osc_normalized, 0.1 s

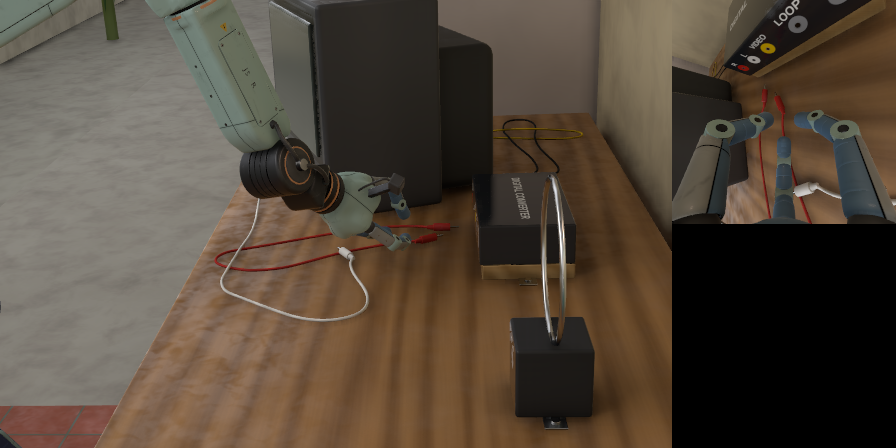R 596 221 46, 57 59 -57, -39 -41 -82, 28, tips 0 -22 146, 19 11 147, -19 11 146. Base. Camera 649 -1134 569, -10 93 -35, 99 8 -6

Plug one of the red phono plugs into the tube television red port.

[0.045, 0.060, -0.006, 0.012, -0.017, -0.028, 0.61, 0.000, 0.000, 0.000, 0.000, 0.000, 0.000, 0.000, 0.000, 0.000, 0.000, 0.000, 0.000]
